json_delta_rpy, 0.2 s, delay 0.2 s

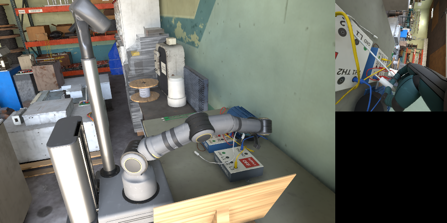R 606 167 169, 54 52 -67, -65 75 6, 1, tips 17 29 90, 16 47 91, 5 38 53. Base. Camera 35 -741 764, 19 89 -41, 97 -23 -6

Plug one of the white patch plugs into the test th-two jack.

{"arm": {"position": {"x": 1.6, "y": 1.5, "z": -14.6}, "grip": 0.00}}
